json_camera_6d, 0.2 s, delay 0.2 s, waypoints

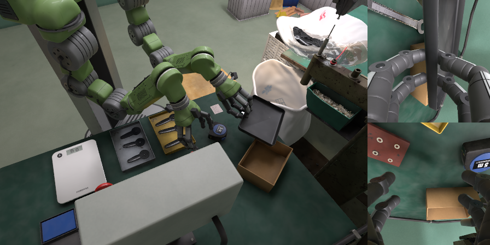R 55 49 821, 42 70 58, 54 -70 46, 86, tips 19 -51 147, 18 51 147, -18 51 147, -18 -51 147. L 232 -38 865, 66 71 25, 53 -21 -82, 1, tips 18 8 145, 18 -9 145, -18 -8 145, -18 9 145. Camera 795, -2 -60 -80
{"right": {"position": [0.055, 0.049, 0.821], "rotation": [-0.728, -0.121, 0.674, 0.543, -0.703, 0.460], "gripper": 0.086, "thumb": [0.019, -0.051, 0.147], "index": [0.018, 0.051, 0.147], "middle": [-0.018, 0.051, 0.147], "ring": [-0.018, -0.051, 0.147]}, "left": {"position": [0.232, -0.038, 0.865], "rotation": [0.531, -0.677, 0.510, 0.527, -0.207, -0.824], "gripper": 0.001, "thumb": [0.018, 0.008, 0.145], "index": [0.018, -0.009, 0.145], "middle": [-0.018, -0.008, 0.145], "ring": [-0.018, 0.009, 0.145]}}

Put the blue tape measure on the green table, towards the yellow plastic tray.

{"right": {"position": [0.005, 0.081, 0.768], "rotation": [-0.636, -0.164, 0.754, 0.631, -0.672, 0.387], "gripper": 0.086, "thumb": [0.019, -0.051, 0.147], "index": [0.018, 0.052, 0.146], "middle": [-0.018, 0.051, 0.147], "ring": [-0.018, -0.051, 0.147]}, "left": {"position": [0.232, 0.034, 0.810], "rotation": [0.609, -0.630, 0.483, 0.484, -0.188, -0.855], "gripper": 0.000, "thumb": [0.018, -0.002, 0.140], "index": [0.018, 0.008, 0.136], "middle": [-0.018, 0.009, 0.136], "ring": [-0.018, -0.002, 0.140]}}
